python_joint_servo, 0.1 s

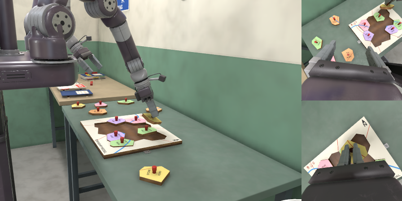R joints -23 16 92 41 130 -24 97, 461 -91 109, 35 -19 -92, -48 -88 0, 13. L joints 58 28 16 133 84 43 -8, 319 319 252, 55 -40 -73, -69 -72 -13, 94. Torso joints 835. Base. Camera -36 -1005 431, 45 86 -25, 89 -46 2
right.servo_j([-0.404, 0.272, 1.609, 0.724, 2.268, -0.415, 1.690])
right.gripper.move(0.013)
left.servo_j([1.018, 0.494, 0.286, 2.327, 1.466, 0.753, -0.146])
left.gripper.move(0.094)
torso.move(0.835)
base.move(0.000, 0.000, 0.000)

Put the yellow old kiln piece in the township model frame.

right.servo_j([-0.524, 0.365, 1.589, 0.623, 2.208, -0.564, 1.965])
right.gripper.move(0.000)
left.servo_j([1.019, 0.495, 0.275, 2.333, 1.461, 0.754, -0.140])
torso.move(0.833)
